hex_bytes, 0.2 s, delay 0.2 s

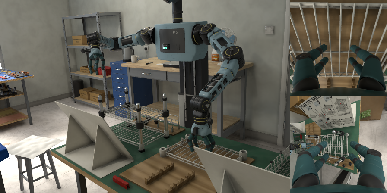R -302 251 1589, 9 82 -57, -61 50 62, 53, tips 19 -35 131, 19 35 131, -19 35 131, -19 -35 131. L 218 580 1137, 0 100 0, 70 0 -71, 55, tips 18 36 131, 19 -35 131, -19 -35 131, -19 35 131. Base. Camera 627, -2 26 96, 100 7 0

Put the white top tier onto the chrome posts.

80080080080080080085A800800800800800800800800800800800800800800800800800800839800800800800800800800800800800800800800800800
